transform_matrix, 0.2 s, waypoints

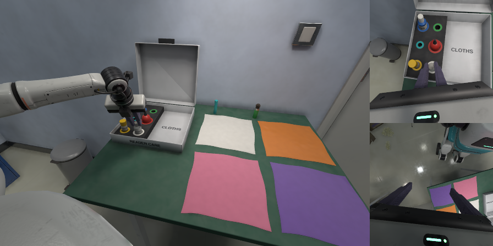R 345 -274 473, 0 0 -100, 0 100 0, 128. L 457 565 89, 34 30 -89, 65 -76 0, 18. Base. Head 38 36. Camera 139 54 496, 64 50 -59, 61 -79 0
right matrix: -1.000 0.002 0.001 0.345 0.002 1.000 0.000 -0.274 -0.001 0.000 -1.000 0.473; gripper: 0.128
left matrix: 0.678 0.651 0.341 0.457 0.580 -0.759 0.297 0.565 0.452 -0.003 -0.892 0.089; gripper: 0.018
base: 0.000 0.000 0.000
head: 0.662 0.628

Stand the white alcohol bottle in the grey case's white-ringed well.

right matrix: -1.000 0.002 0.001 0.345 0.002 1.000 0.000 -0.274 -0.001 0.000 -1.000 0.472
left matrix: 0.674 0.654 0.343 0.457 0.581 -0.757 0.301 0.565 0.456 -0.003 -0.890 0.085; gripper: 0.015
base: -0.001 0.000 0.000
head: 0.659 0.627
